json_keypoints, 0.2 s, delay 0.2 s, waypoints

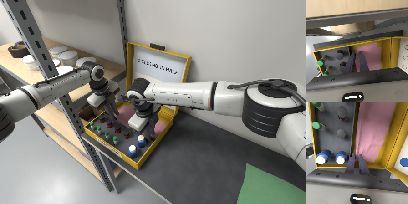R 533 36 36, 15 -9 -99, 84 -51 17, 15. L 639 214 36, 15 -9 -99, 84 -51 17, 15. Base. Head 3 41. Camera 154 4 550, 75 4 -66, 5 -100 0
{"right": {"points": [515.5, 46.7, 154.2, 518.5, 45.0, 33.0, 547.9, 27.0, 39.0]}, "left": {"points": [621.3, 224.8, 154.0, 653.6, 205.0, 38.8, 624.1, 222.8, 32.8]}, "base": [0.0, 0.0, 0.000], "head": [0.051, 0.720]}

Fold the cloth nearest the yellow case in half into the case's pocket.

{"right": {"points": [515.9, 47.1, 177.3, 520.0, 44.2, 56.1, 549.3, 26.3, 62.6]}, "left": {"points": [621.7, 224.2, 176.6, 654.0, 204.4, 61.4, 624.5, 222.2, 55.4]}, "base": [0.0, 0.1, 0.000], "head": [0.050, 0.720]}
